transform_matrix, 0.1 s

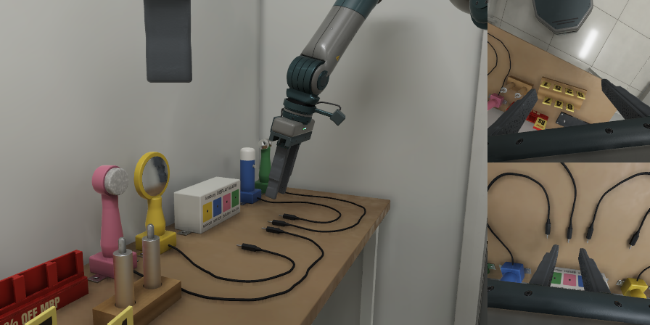R 324 -624 84, 21 -15 -97, 57 82 0, 40. L 523 -18 335, 0 0 -100, 0 100 0, 128. Base. Camera 511 308 325, -12 -98 -19, -99 12 0
right matrix: -0.795 0.569 0.211 0.324 0.550 0.823 -0.146 -0.624 -0.257 0.000 -0.966 0.084; gripper: 0.040
left matrix: -1.000 -0.001 -0.002 0.523 -0.001 1.000 0.001 -0.018 0.002 0.001 -1.000 0.335; gripper: 0.128
base: 0.000 0.000 0.000

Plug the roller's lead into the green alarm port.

right matrix: -0.803 0.556 0.213 0.315 0.538 0.831 -0.142 -0.620 -0.256 0.001 -0.967 0.067; gripper: 0.025
